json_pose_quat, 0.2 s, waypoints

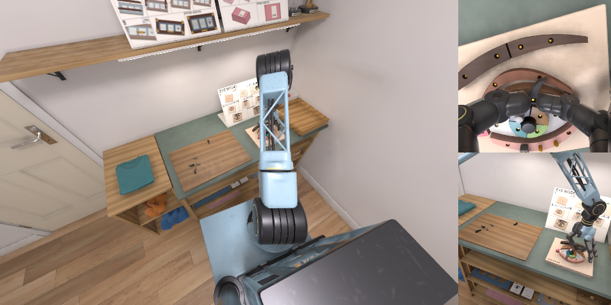R 714 -410 51, 2 2 -100, -20 -98 -2, 5, tips 0 -16 158, 30 102 174, 0 12 160, -30 95 176. Camera 9 177 904, 55 -21 -81, -36 -93 0
{"arm": {"position": [0.714, -0.410, 0.051], "rotation": [0.011, -0.995, 0.103, -0.009], "gripper": 0.005, "thumb": [0.000, -0.016, 0.158], "index": [0.030, 0.102, 0.174], "middle": [0.000, 0.012, 0.160], "ring": [-0.030, 0.095, 0.176]}}

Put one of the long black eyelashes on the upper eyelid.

{"arm": {"gripper": 0.007, "thumb": [0.000, -0.017, 0.158], "index": [0.030, 0.104, 0.174], "middle": [0.000, 0.013, 0.160]}}
